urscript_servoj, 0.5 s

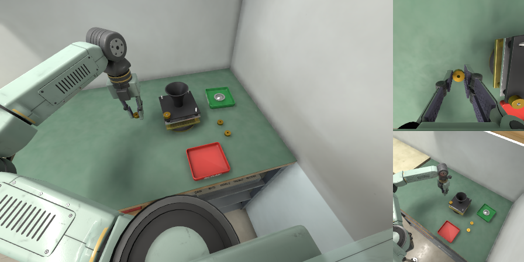R joints -65 101 80 105 77 97 -38, 695 89 92, 0 0 -100, -8 -100 0, 24. Torso joints 597. Base. Head -15 52. Camera 228 -20 519, 60 -16 -79, -26 -96 0
servoj([-1.1289, 1.7586, 1.3951, 1.8406, 1.3469, 1.6873, -0.6569])
rq_move(204)
set_torso([0.597])
set_base([0.000, 0.000, 0.0000])
set_head([-0.2661, 0.9055])

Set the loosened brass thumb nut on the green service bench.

servoj([-1.1668, 1.6423, 1.4716, 1.8983, 1.4711, 1.6381, -0.0672])
rq_move(223)
